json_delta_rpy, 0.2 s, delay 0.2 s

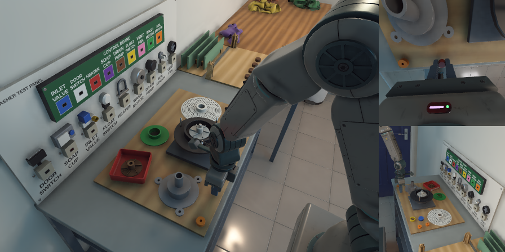R 405 -50 882, 1 0 -100, 11 -99 0, 17. Base. Camera 275 358 1527, 36 -63 -69, -85 -53 4

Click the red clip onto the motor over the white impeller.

{"arm": {"position": {"x": 25.8, "y": -24.8, "z": 30.7}, "grip": 0.00}}
